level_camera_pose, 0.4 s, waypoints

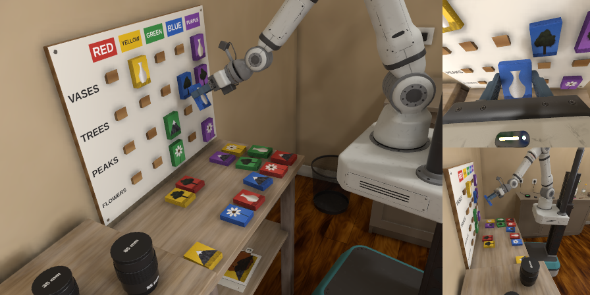R -102 370 1068, -84 48 25, 37 18 91, 55. Camera 1436, -4 47 88, 100 9 0
R475593517416548525537518591055

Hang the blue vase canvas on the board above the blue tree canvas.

R471568531412512545546504589054
